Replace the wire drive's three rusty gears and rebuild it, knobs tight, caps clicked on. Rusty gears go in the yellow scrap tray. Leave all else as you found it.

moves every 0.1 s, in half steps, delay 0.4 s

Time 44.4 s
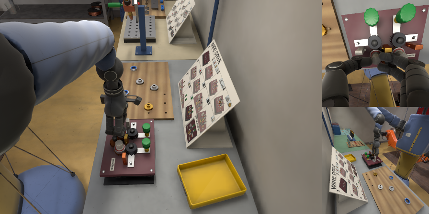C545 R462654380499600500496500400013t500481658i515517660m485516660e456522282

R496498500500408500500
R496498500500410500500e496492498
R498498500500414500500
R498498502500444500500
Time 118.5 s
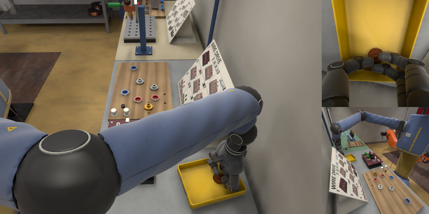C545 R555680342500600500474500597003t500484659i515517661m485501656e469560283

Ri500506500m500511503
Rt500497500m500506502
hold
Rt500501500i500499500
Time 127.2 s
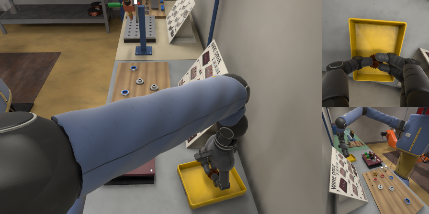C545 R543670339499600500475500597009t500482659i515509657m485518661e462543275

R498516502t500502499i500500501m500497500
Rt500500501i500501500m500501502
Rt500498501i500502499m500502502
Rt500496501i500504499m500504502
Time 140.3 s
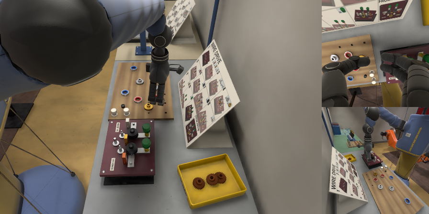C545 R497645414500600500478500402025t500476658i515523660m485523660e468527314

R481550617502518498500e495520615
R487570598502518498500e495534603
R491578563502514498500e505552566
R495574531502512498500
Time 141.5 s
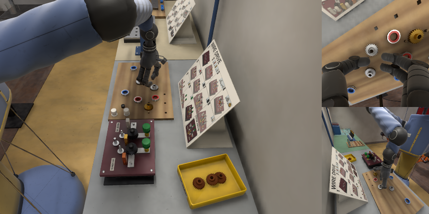C545 R487668465500600500448500414025t500476658i515523660m485523660e470541365

R500498500
hold
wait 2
R504496504
R513494509500502500500
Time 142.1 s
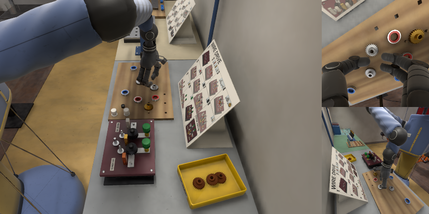C545 R488668465500600500448500414025t500476658i515523660m485523660e470541365

R513496509500504500500
R507498507
hold
hold
R498496500
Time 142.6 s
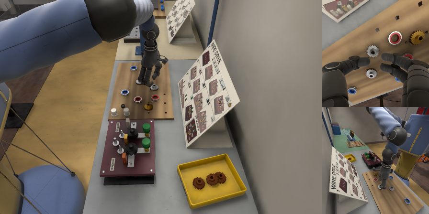C545 R489667466500600500448500415025t500476658i515523660m485523660e470541366

hold
R498500500
R496514500
R496528500
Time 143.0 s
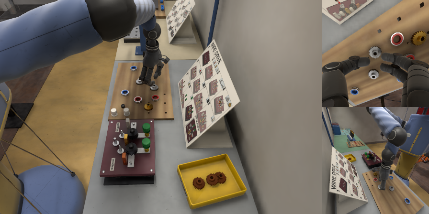C545 R490667467500600500447500415025t500476658i515523660m485523660e470542366

R496538502
R496540502
R496528500
R498512500t500505500i500496500m500496500
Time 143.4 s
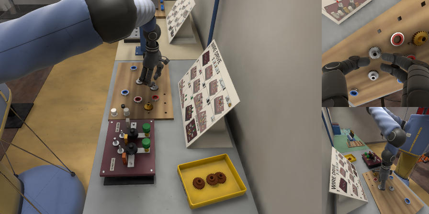C545 R490670467500600500447500415025t500476658i515523660m485523660e470543367

Rt500506500i500495500m500495500
R500500502i500495500m500495500
R500498502t500498500i500495500m500495500
Ri500501500m500495500
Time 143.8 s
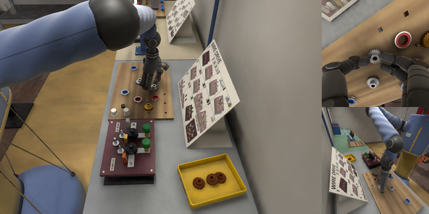C545 R490677467500600500447500415025t500476658i515523660m485523660e471548368

Rt500504498i500496498m500496498
Rt500512494i500491495m500493495
Rt500516491i500487493m500490493
Rt500513493m500492496
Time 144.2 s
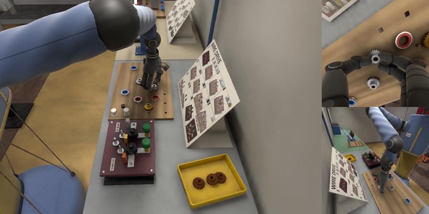C545 R490677467500600500447500415016t500479658i515518660m485517660e471548368

Rt500514492i500484493m500494498
Ri500483493
Rt500514492m500498500
R498500500t500512493i500484493m500500501
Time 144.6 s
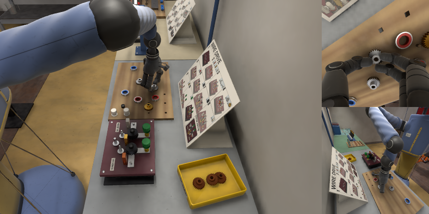C545 R490678467500600500447500415008t500483657i515519660m485508655e471549368

Rt500510494i500485494m500501502
Rt500508496i500486495m500503503
Rt500507496i500488495m500503502
Rt500506497i500489496m500503502
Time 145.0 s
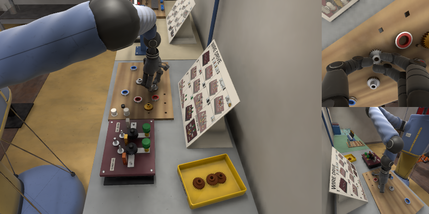C545 R490677467500600500447500415005t500484658i515520660m485504654e471548368

R498498500t500505497i500490496m500503501
R496484500t500504498i500490497m500503501
R496468500
R498450500i500490496
R496434500500498500500
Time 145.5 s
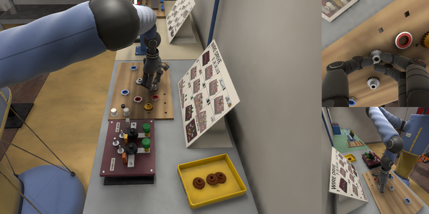C545 R490677467500600500447500415007t500484658i515520661m485507657e471548368

R493414489500494500500e488446483
R489402471500490500500e486432465
R479404438500488502500
R470420407498488502500
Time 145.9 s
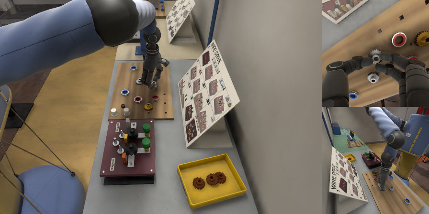C545 R491670467500600500447500415009t500483659i515519661m485509658e471545367

R465446387498488502500
R462470379498486502500
R460486374498486502500e495482380
R458496372498488502500e491488378
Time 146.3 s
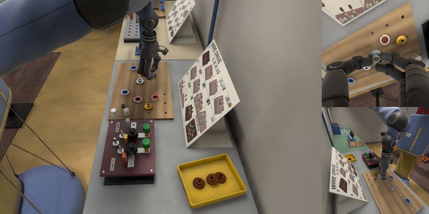C545 R487650456500600501454501411009t500483659i515519661m485509658e468531356

R458498374498486502500e487494379
R458498374498486502500e483502379
R460498372498486500500e476504376
R460500372498486502500e468504377
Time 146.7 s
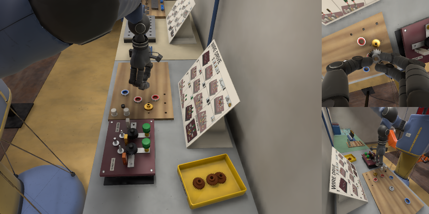C545 R480644429501600501463501407009t500483659i515519661m485509658e467523330

R460500372498488502500e462506375
R460500374498488502500e456512376
R460504374498486502500e452520378
R463514381498488500500e453528386
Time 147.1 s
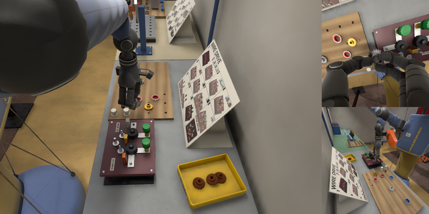C545 R471645401501600501473501404009t500483659i515519661m485509658e463522302

R470528413498490500500
R480536448496492502500
R491528477
R497514494498498500500
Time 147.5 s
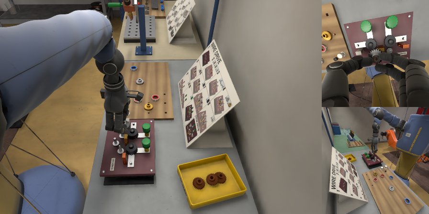C545 R464646373500600501483501402009t500483659i515519661m485509658e453524273

R496504498
R496500498
hold
R498498502
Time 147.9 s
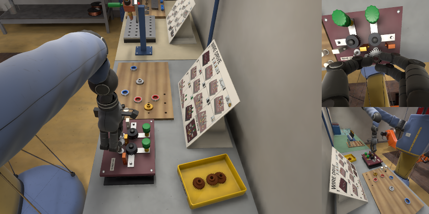C545 R461652362499600500487500401009t500483659i515519661m485509658e449530262

hold
hold
hold
hold
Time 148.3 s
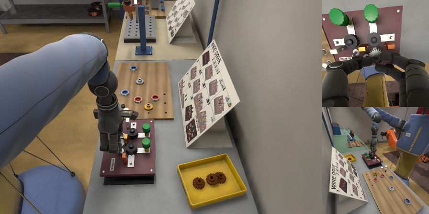C545 R460653362500600500488500401009t500483659i515519661m485509658e449530261

Ri500490495
R496496502
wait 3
R498506502
R500518504
R500526502
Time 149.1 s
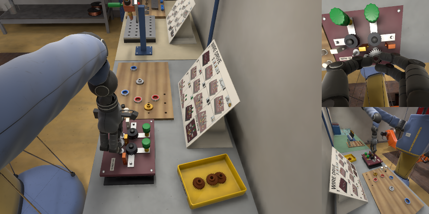C545 R460653362500600500488500401009t500483659i515518661m485509658e450530261

R498528502
R496528502e506516501
R496524500
R496516502i500489494m500499500
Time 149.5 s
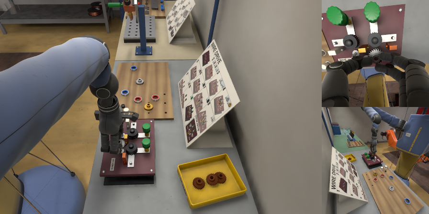C545 R461656363500600500488500401009t500483659i515518661m485509658e451532262

R498508502t500506497
hold
hold
hold
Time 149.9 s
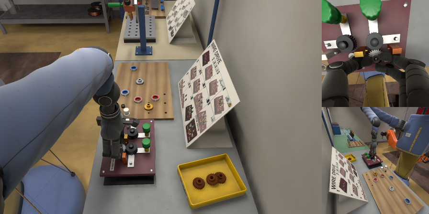C545 R460662362499600500488500401009t500483659i515519661m485509658e452535263

R496498502t500503499i500495498
R496498500t500499500i500499500
Rt500498500i500501500m500502500
Rt500497500i500503500m500503500
Rt500496500i500504500m500505500
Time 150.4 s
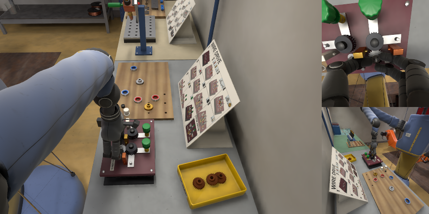C545 R461663362500600500488500401009t500483659i515519661m485509658e453536263

Rt500495500i500506500m500510501
Rt500497499i500502499
Ri500499499m500507502
hold
Rm500502501
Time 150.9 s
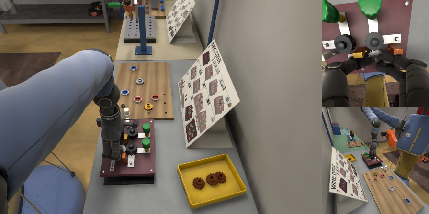C545 R460663362500600500488500401015t500479659i515521661m485511658e453536263

hold
hold
R498488502m500501500
R498472502
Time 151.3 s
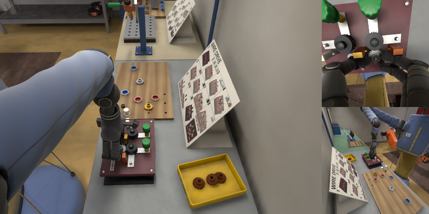C545 R460663362500600500488500401023t500476658i515523660m485521660e453536263

R498450504500504500500t500499500i500501499m500502500
R499426510500510500500e481464494
R500424536500520500500i500501500e492452521
R504438576498530500500
R508460608498536500500
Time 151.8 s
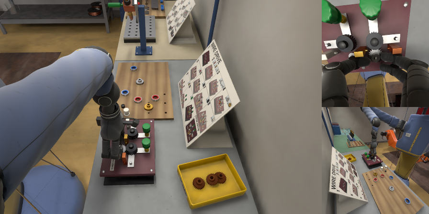C545 R460661362500600500488500401024t500476658i515522660m485522660e452535263

R510480626500540500500e547482614
R510492630500544500500e545490620
R509496632500544500500e543498620
R509498632502542500500e538504621
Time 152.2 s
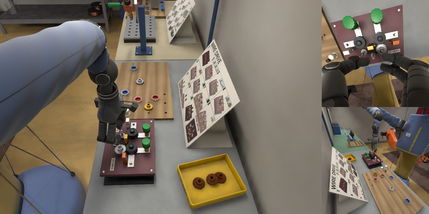C545 R461646371500600500473500404026t500475658i515523660m485523660e452525270

R509498632502542498500e531508619
R509498632502544498500e525512618
R509498632502544500500e521518618
R511498632502542498500e515518617
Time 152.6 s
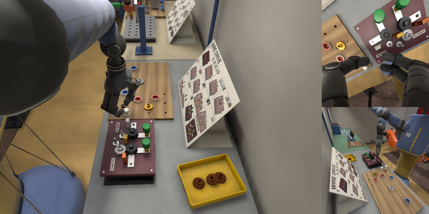C545 R464644399500600499443499418026t500475658i515523660m485523660e461521298

R511500632502542498500e509520620
R511506632502544498500
R510516630502544498500
R509540618502542498500
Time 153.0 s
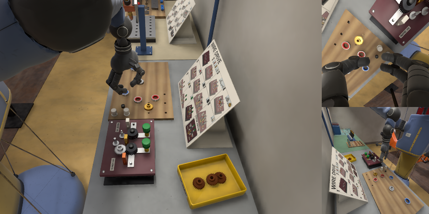C545 R466644428499600499419499441026t500475658i515523660m485523660e467522326

R507568604502542498500
R506580576502538498500e506570576
R505578542502530498500e507562547
R502560516502522498500
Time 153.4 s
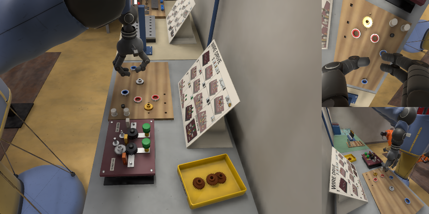C545 R468646457499600499404499470026t500475658i515523660m485523660e468528354

R500538502502512498500
R500516500502506498500
hold
hold
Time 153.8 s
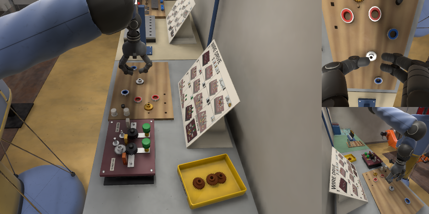C545 R469662474499600499400499499026t500475658i515523660m485523660e468541371

hold
hold
hold
R500498500
